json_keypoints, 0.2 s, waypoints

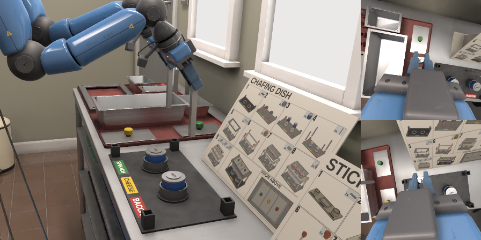R 614 -295 258, 57 0 -82, 1 -100 0, 15. L 638 -20 258, 57 0 -82, 0 -100 0, 15. Base. Camera 222 -1216 490, 34 88 -32, 94 -34 4
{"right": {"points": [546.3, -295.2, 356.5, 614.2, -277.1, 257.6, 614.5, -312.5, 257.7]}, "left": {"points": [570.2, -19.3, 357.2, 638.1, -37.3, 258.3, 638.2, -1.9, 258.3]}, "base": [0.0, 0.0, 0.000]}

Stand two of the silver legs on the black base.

{"right": {"points": [544.2, -349.8, 352.3, 611.7, -334.6, 253.3, 612.3, -361.6, 253.3]}, "left": {"points": [561.8, -71.8, 350.1, 629.5, -84.9, 250.9, 629.3, -57.3, 251.0]}, "base": [-0.1, -0.5, -0.001]}
